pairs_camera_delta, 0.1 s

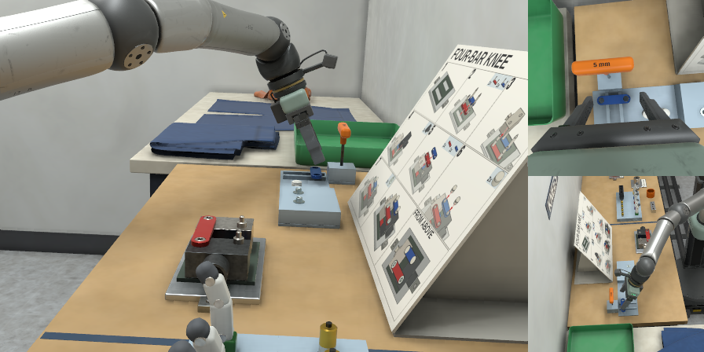R 97 -46 1083, 40 89 22, -3 25 -97, 85. Camera 282, 4 -97 -25

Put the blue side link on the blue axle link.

position x=+1 y=-1 z=+3 rotation rx=+0.0 ry=+0.0 rz=+0.0
